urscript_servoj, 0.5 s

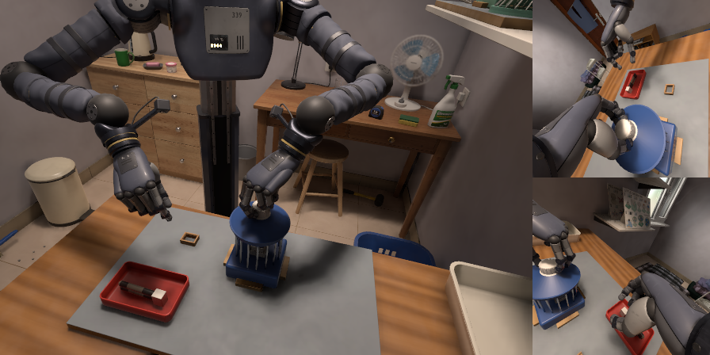R joints 27 58 -43 117 39 -49 59, 522 -203 209, 10 37 -92, 99 0 10, 17, tips 15 24 124, 15 70 125, 7 43 74, -10 41 66, -22 39 59. L joints 65 24 -75 85 78 -57 -19, 553 -12 204, 1 1 -100, -28 96 1, 29, tips 16 -22 124, 25 -67 126, 5 -66 125, -10 -42 56, -22 -42 51. Torso joints 784. Base. Camera 1008 -161 614, -78 27 -57, 28 96 6
servoj([0.4778, 1.0131, -0.7546, 2.0435, 0.6837, -0.8609, 1.0247]) # right
rq_move(209) # right
set_thumb([0.015, 0.024, 0.124]) # right
set_index([0.015, 0.070, 0.125]) # right
set_middle([0.007, 0.043, 0.074]) # right
set_ring([-0.010, 0.041, 0.066]) # right
set_little([-0.022, 0.039, 0.059]) # right
servoj([1.1321, 0.4207, -1.3093, 1.4814, 1.3545, -0.9871, -0.3390]) # left
rq_move(177) # left
set_thumb([0.016, -0.022, 0.124]) # left
set_index([0.025, -0.067, 0.126]) # left
set_middle([0.005, -0.066, 0.125]) # left
set_ring([-0.010, -0.042, 0.056]) # left
set_little([-0.022, -0.042, 0.051]) # left
set_torso([0.784])
set_base([0.000, 0.000, 0.0000])

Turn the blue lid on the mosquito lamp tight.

servoj([0.4776, 1.0129, -0.7544, 2.0468, 0.6808, -0.8637, 1.0271]) # right
rq_move(211) # right
set_index([0.015, 0.069, 0.125]) # right
set_ring([-0.010, 0.040, 0.066]) # right
set_little([-0.021, 0.039, 0.059]) # right
servoj([1.1638, 0.2799, -1.2532, 1.1637, 1.7099, -1.2824, -1.1401]) # left
rq_move(216) # left
set_thumb([0.016, -0.048, 0.117]) # left
set_index([0.022, -0.053, 0.121]) # left
set_middle([0.006, -0.055, 0.121]) # left
set_ring([-0.011, -0.043, 0.055]) # left
set_little([-0.021, -0.042, 0.051]) # left
set_base([0.000, 0.000, 0.0001])
